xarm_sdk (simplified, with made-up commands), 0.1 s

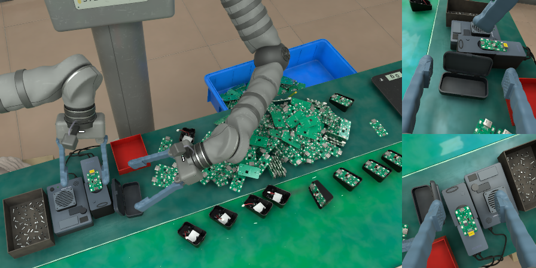R 457 -136 135, 38 -16 -91, -9 -99 13, 76. L 476 -18 85, -1 -90 -45, -100 1 0, 105. Camera 940 1 940, -55 16 -82, 24 97 3
right.set_servo_cartesian([456.9, -135.7, 135.1, 171.7, -22.9, -2.0])
right.set_gripper_position(521)
left.set_servo_cartesian([476.3, -18.4, 85.3, 179.9, -63.6, -90.2])
left.set_gripper_position(720)

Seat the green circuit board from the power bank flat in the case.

right.set_servo_cartesian([452.9, -147.1, 137.3, 173.8, -22.3, -2.3])
left.set_servo_cartesian([476.4, -18.9, 96.1, 179.7, -63.7, -90.2])
